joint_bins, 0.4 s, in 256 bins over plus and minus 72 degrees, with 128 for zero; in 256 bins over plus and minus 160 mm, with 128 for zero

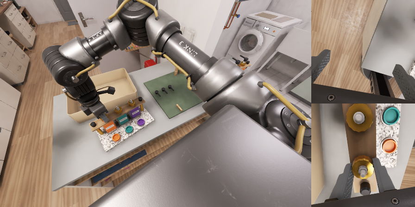R joints 107 -3 -109 95 -69 15 86, 473 11 143, -1 0 -100, -98 -20 1, 34. L joints 132 39 -131 101 -72 28 144, 522 357 268, 0 0 -100, 0 -100 0, 110. Torso joints 797. Base. Head -34 53. Camera 111 -41 605, 50 -34 -80, -56 -83 0

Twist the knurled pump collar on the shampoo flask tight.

126 129 130 128 126 127 211 60 128 128 128 128 128 128 128 255 128 128 128 128 128 128
